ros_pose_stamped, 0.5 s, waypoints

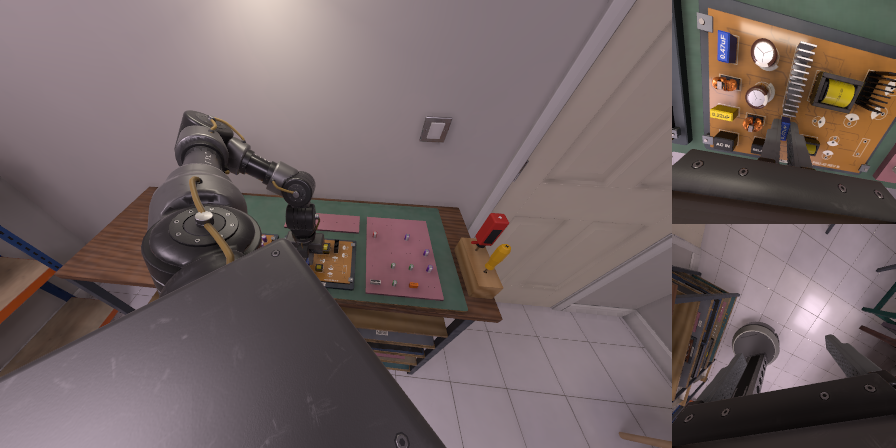R 451 -444 385, 0 0 -100, 0 -100 0, 110. L 280 475 47, 0 0 -100, 74 -67 0, 10. Base. Head 54 47. Camera 97 65 689, 40 56 -73, 81 -59 0
right_pose: {position: {x: 0.4510, y: -0.4443, z: 0.3852}, orientation: {x: -1.000, y: 0.000, z: 0.000, w: 0.000}}
right_gripper: {position: 0.1100}
left_pose: {position: {x: 0.2799, y: 0.4746, z: 0.0472}, orientation: {x: 0.914, y: 0.405, z: 0.000, w: 0.000}}
left_gripper: {position: 0.0101}
base: {forward: 0.0000, left: 0.0000, turn_left: 0.000}
head: {pan: 0.942, tilt: 0.813}

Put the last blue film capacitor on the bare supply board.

right_pose: {position: {x: 0.4511, y: -0.4441, z: 0.3853}, orientation: {x: -1.000, y: 0.000, z: 0.000, w: 0.000}}
left_pose: {position: {x: 0.2799, y: 0.4747, z: 0.0461}, orientation: {x: 0.914, y: 0.405, z: 0.001, w: 0.000}}
left_gripper: {position: 0.0253}
head: {pan: 0.939, tilt: 0.813}
